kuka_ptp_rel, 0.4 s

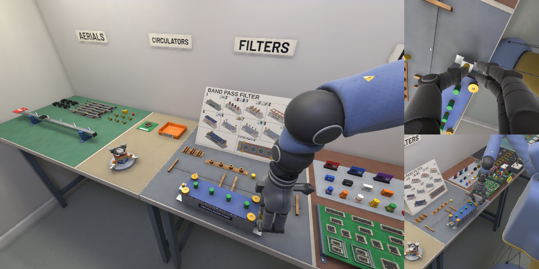R joints 121 25 -111 142 -65 8 12, 480 -54 78, 7 2 -100, -98 -20 -8, 15, tips 0 -18 173, 15 19 178, -15 20 178. Torso joints 596. Camera 137 24 578, 78 27 -57, 32 -95 0

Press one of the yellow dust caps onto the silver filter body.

PTP_REL {A1 0.83, A2 0.34, A3 0.66, A4 -0.04, A5 -0.21, A6 1.32, A7 -0.07}
GRIP(23.1)
SET_thumb({thumb_x 0.0, thumb_y -2.5, thumb_z 2.1})
